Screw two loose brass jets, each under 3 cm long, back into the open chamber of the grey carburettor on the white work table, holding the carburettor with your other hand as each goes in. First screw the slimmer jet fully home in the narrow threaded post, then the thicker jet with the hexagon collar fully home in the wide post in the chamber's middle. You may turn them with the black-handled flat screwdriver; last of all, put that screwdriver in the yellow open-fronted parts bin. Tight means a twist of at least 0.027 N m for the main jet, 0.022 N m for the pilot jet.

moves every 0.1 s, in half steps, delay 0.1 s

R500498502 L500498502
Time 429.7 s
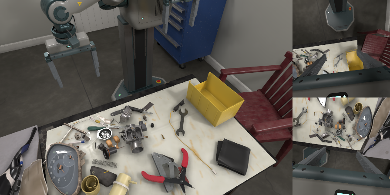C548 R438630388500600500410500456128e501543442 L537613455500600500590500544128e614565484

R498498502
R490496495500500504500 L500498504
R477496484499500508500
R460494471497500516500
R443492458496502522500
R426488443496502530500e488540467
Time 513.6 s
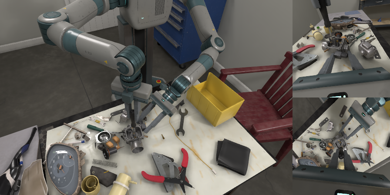C548 R488657364499600500594501465019e420590415 L495695378432552449440499580055e592652480

R500498504
R498498504
hold
R496496504
hold
hold
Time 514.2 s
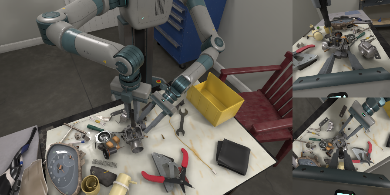C548 R488657364500600500594500465019e419590415 L495695378432552449440499580055e592652480

R502498502
R502500502
hold
R502500502
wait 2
R504498502500514502500
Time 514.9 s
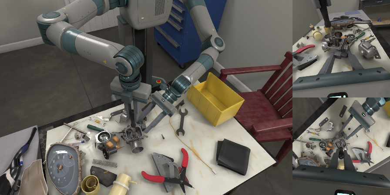C548 R488657364500600500594500465019e419590415 L495695378432552449440499580055e592652480

R502498502500534500500
R504498500500570500500e508496499
R504498500500600500500
R504498498500620500500
R504498498500628500500e514496495
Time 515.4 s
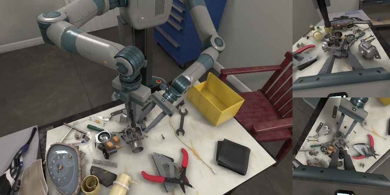C548 R488657364499600501570501429019e420590415 L495695378432552449440499580055e592652480

R504498498498630500500
R502498498498630500500
R502498498498630500500e510494497
R500498496500630500500
R500498496500630500500
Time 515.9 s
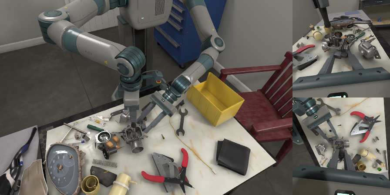C548 R489657363499600501482500402019e421588415 L495695378432552449440499580055e592652480

R498498498498630500500
R498498498498630502500e504498500
R496498500498630500500
R496498500498630500500e502494500
R494498502498630500500
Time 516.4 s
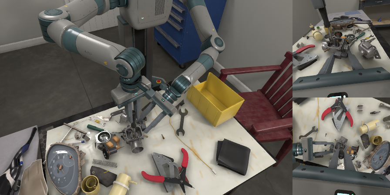C548 R488657362499600501409500458019e421587415 L495695378432552449440499580055e592652480

R494498500500630500500e506492498
R494498502500624500500
R498498502500588502500
R500498504498546502500
hold
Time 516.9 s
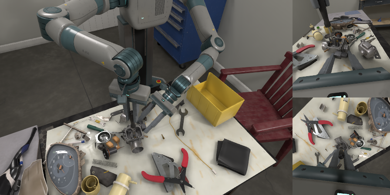C548 R487657362500600501408499540019e421586415 L495695378432552449440499580055e592652480

R500498502498504500500
hold
hold
R504496502498494502500
R504492502498484502500
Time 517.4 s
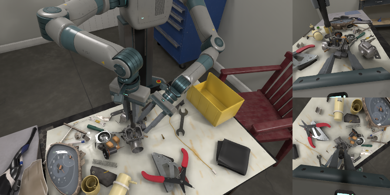C548 R487657362500600501410499543019e421586415 L495695378432552449440499580055e592652480

R502492502498458500500
R504492500500432500500e508500499
R504494502500406498500e508504497
R508496503500390500500
R506496504500382500500
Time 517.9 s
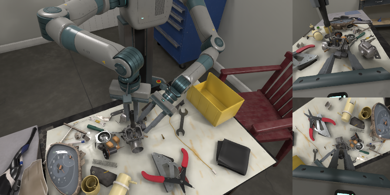C548 R488656362499600500400499501019e421586415 L495695378432552449440499580055e592652480

R506498504500380500500e508508497
R504498504500380500500
R504498506500378500500
R504498506500378500500e508506497
R504496506500378500500
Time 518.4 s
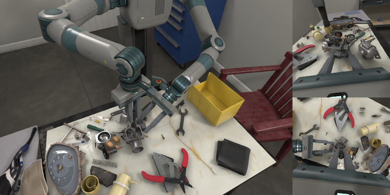C548 R489656362500600500436500423019e421588415 L495695378432552449440499580055e592652480

R501496508498378500500
R501496510498378500500
R501498508500378500500e504506498
R501496508500378500500e504504498
R500498506500378500500e504502498
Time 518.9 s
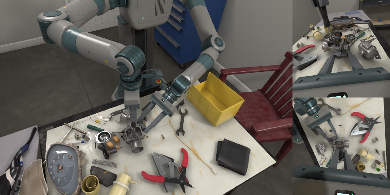C548 R489656364499600500521500402019e421589415 L495695378432552449440499580055e592652480

R500496506500378500500
R498498506500380500500
R498498506500386500500
R495498508498418500500
R498498506
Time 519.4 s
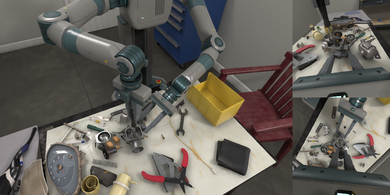C548 R489656364499600500589501454019e420590415 L495695378432552449440499580055e592652480

R500498504500486500500
R502500500
hold
R504498500
Re510496497
